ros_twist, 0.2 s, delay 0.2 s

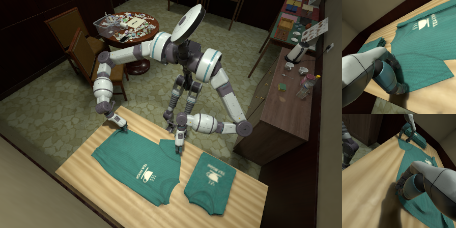R 589 -256 827, 0 -2 -100, 1 100 -2, 0, tips 13 56 150, 30 65 153, 5 74 156. L 496 215 824, 0 1 -100, -85 -53 0, 63, tips 21 -17 154, 30 -100 155, 6 -100 155. Base. Camera 985 370 2012, -51 -24 -83, -49 87 5

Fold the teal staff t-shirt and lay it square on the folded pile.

right_twist: {linear: {x: 0.000, y: 0.000, z: 0.000}, angular: {x: 0.00, y: 0.00, z: 0.00}}
right_gripper: {position: 0.000}
right_thumb: {thumb_x: 0.000, thumb_y: 0.000, thumb_z: 0.000}
right_index: {index_x: 0.000, index_y: 0.000, index_z: 0.000}
right_middle: {middle_x: 0.000, middle_y: 0.000, middle_z: 0.000}
left_twist: {linear: {x: -0.001, y: 0.000, z: -0.015}, angular: {x: 0.00, y: 0.00, z: 0.00}}
left_gripper: {position: 0.063}
left_thumb: {thumb_x: 0.000, thumb_y: 0.000, thumb_z: 0.000}
left_index: {index_x: 0.000, index_y: 0.000, index_z: 0.000}
left_middle: {middle_x: 0.000, middle_y: 0.000, middle_z: 0.000}
cmd_vel: {linear: {x: 0.000, y: 0.000}, angular: {z: 0.00}}
